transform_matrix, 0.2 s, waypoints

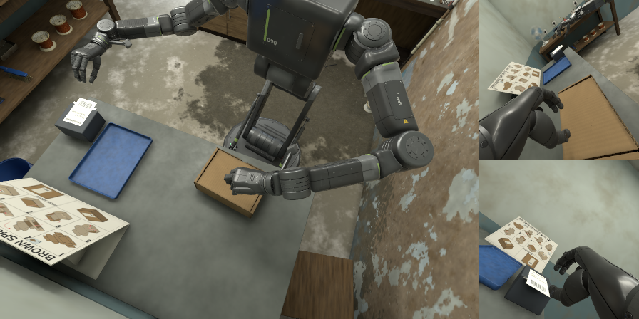R 448 -611 139, 77 19 -62, 60 14 79, 29, tips 15 25 124, 24 69 125, 6 69 125, -10 40 66, -21 39 60. L 492 109 152, 4 -14 -99, -24 96 -14, 42, tips 15 -19 125, 24 -75 125, 6 -76 125, -10 -40 66, -21 -39 60. Base. Camera 726 210 900, -37 -19 -91, -53 85 4
right matrix: -0.237 0.599 0.765 0.448 0.972 0.143 0.188 -0.611 0.003 0.788 -0.616 0.139; gripper: 0.029; thumb: 0.015 0.025 0.124; index: 0.024 0.069 0.125; middle: 0.006 0.069 0.125; ring: -0.010 0.040 0.066; little: -0.021 0.039 0.060
left matrix: -0.971 -0.235 0.036 0.492 -0.238 0.961 -0.138 0.109 -0.002 -0.143 -0.990 0.152; gripper: 0.042; thumb: 0.015 -0.019 0.125; index: 0.024 -0.075 0.125; middle: 0.006 -0.076 0.125; ring: -0.010 -0.040 0.066; little: -0.021 -0.039 0.060
base: 0.000 0.000 0.000

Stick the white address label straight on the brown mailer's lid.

right matrix: -0.237 0.542 0.806 0.453 0.972 0.128 0.199 -0.612 0.005 0.830 -0.557 0.121; gripper: 0.030; thumb: 0.015 0.024 0.124; index: 0.023 0.069 0.125
left matrix: -0.971 -0.235 0.036 0.492 -0.238 0.962 -0.137 0.108 -0.002 -0.142 -0.990 0.152; thumb: 0.015 -0.018 0.124; middle: 0.006 -0.075 0.126; ring: -0.010 -0.040 0.067
